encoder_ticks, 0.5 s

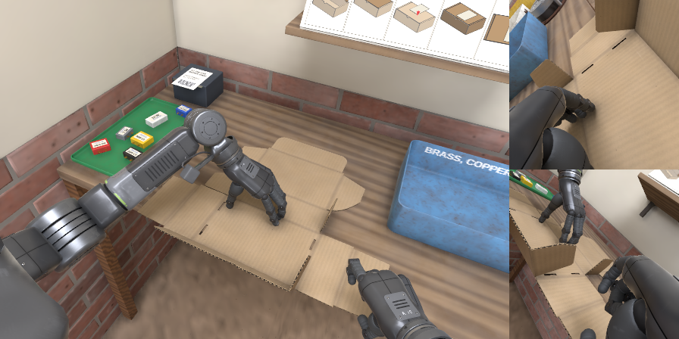R joints 12 60 0 129 65 -46 1, 468 -239 56, 37 25 -89, 73 51 45, 29, tips 16 16 107, 16 77 108, 6 43 74, -10 41 66, -21 39 59. L joints 73 5 -36 59 68 -88 -57, 611 1 16, 6 -2 -100, 0 100 -2, 95, tips 15 8 124, 21 -102 125, 4 -102 125, -13 -102 122, -27 -100 105. Torso joints 179. Base. Camera 124 -168 614, 69 24 -68, 37 -93 4
2185,2731,2043,3519,2793,1520,2065,29,16,16,107,16,77,108,6,43,74,-10,41,66,-21,39,59,2875,2107,1634,2715,2822,1052,1402,95,15,8,124,21,-102,125,4,-102,125,-13,-102,122,-27,-100,105,179,0,0,2048

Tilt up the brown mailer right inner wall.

2084,2663,2029,3473,2681,1614,2039,29,16,16,107,16,77,107,6,44,73,-10,41,65,-22,39,59,2871,2104,1627,2705,2817,1053,1399,80,16,2,126,21,-102,125,4,-105,126,-12,-101,122,-28,-101,104,179,0,0,2048
